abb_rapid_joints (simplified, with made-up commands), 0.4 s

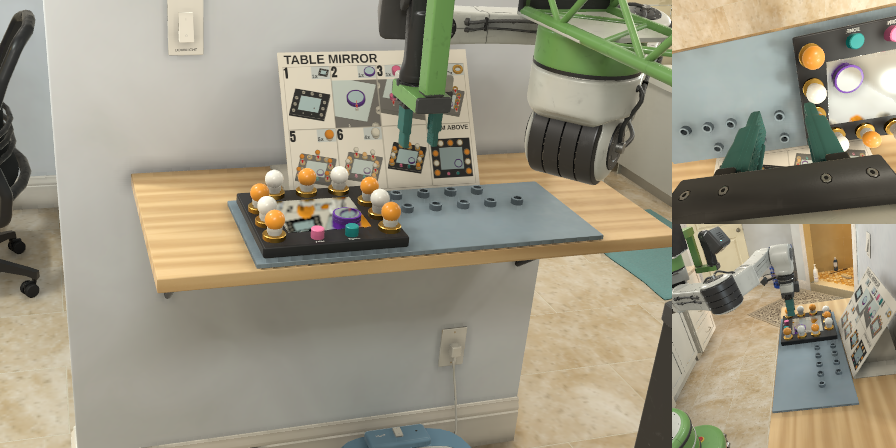R joints 50 100 -82 129 103 -90 80, 751 51 191, 0 0 -100, 0 100 0, 44. Torso joints 399. Base. Camera -710 668 730, 87 -28 -41, -28 -96 5
MoveAbsJ [49.9,99.8,-82.1,129.1,102.6,-89.9,79.8], v10, fine, tool0;
g_MoveTo 44.4;
Set_torso [399.1];
Set_base [0.0,0.0,0.0];

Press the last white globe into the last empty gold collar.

Stop;
